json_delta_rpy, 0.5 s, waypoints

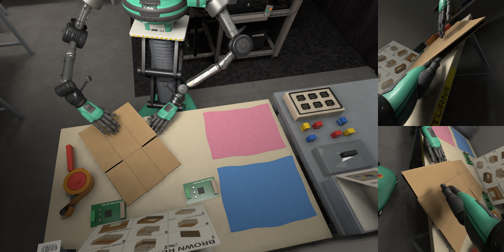R 480 -210 839, -4 -13 -99, 33 93 -14, 28, tips 56 104 74, 27 143 97, 5 151 104, -18 145 97, -39 121 88. L 417 73 762, 25 -15 -95, -79 54 -30, 28, tips 56 -104 74, 26 -141 99, 4 -152 104, -17 -142 100, -39 -120 88. Base. Camera 965 289 1711, -51 -7 -86, -14 99 0

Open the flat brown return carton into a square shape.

{"right": {"position": {"x": -55.2, "y": -46.3, "z": -8.1}, "rotation": {"roll": 5.3, "pitch": -0.9, "yaw": -0.5}, "grip": 0.31, "thumb": {"thumb_x": 0.1, "thumb_y": 0.3, "thumb_z": 0.2}, "index": {"index_x": 0.7, "index_y": -0.6, "index_z": 0.3}, "middle": {"middle_x": -0.7, "middle_y": 1.7, "middle_z": -2.5}, "little": {"little_x": -1.0, "little_y": 2.0, "little_z": -3.0}}, "left": {"position": {"x": -2.2, "y": 1.7, "z": -6.7}, "rotation": {"roll": 1.1, "pitch": 2.2, "yaw": 0.2}, "grip": 0.28, "thumb": {"thumb_x": -0.5, "thumb_y": 0.7, "thumb_z": 0.2}, "index": {"index_x": 0.0, "index_y": 0.8, "index_z": -0.2}, "middle": {"middle_x": -0.1, "middle_y": 0.1, "middle_z": -2.8}, "ring": {"ring_x": -0.2, "ring_y": -0.2, "ring_z": -0.7}, "little": {"little_x": -0.9, "little_y": -2.3, "little_z": -3.4}}}
